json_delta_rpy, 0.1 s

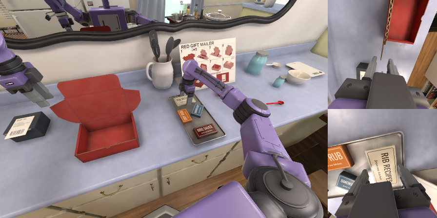R 604 -399 26, 0 0 -100, 99 -12 0, 86. L 615 217 242, 1 -7 -100, -99 16 -2, 32. Base. Camera 124 -34 553, 63 -29 -72, -42 -91 0

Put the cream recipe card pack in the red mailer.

{"right": {"position": {"x": -0.2, "y": -0.1, "z": -0.9}, "grip": 0.79}}
